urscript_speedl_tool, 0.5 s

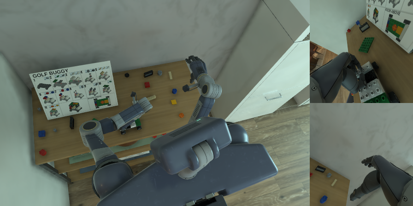R 264 935 701, -7 87 49, -21 -49 84, 96, tips 15 -12 123, 21 106 124, 4 106 125, -13 107 122, -28 104 102. L -79 1221 500, 0 100 0, 94 0 34, 5, tips 17 -33 107, 18 -61 107, 6 -44 74, -10 -40 66, -22 -39 59. Base. Camera 1268, 8 88 47, 100 -9 0

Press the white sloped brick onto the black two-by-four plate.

speedl(in_tool([0.000, 0.000, -0.001, 0.00, 0.00, 0.00]), a=5) # right
rq_move(0) # right
set_thumb([0.000, 0.000, 0.000]) # right
set_index([0.000, 0.000, 0.000]) # right
set_middle([0.000, 0.000, 0.000]) # right
set_ring([0.000, 0.000, 0.000]) # right
set_little([0.000, 0.000, 0.000]) # right
speedl(in_tool([0.000, 0.001, 0.030, 0.00, 0.00, 0.00]), a=5) # left
rq_move(240) # left
set_thumb([0.000, 0.000, 0.000]) # left
set_index([0.000, 0.000, 0.000]) # left
set_middle([0.000, 0.000, 0.000]) # left
set_ring([0.000, 0.000, 0.000]) # left
set_little([0.000, 0.000, 0.000]) # left
set_base([0.000, 0.000, 0.000])
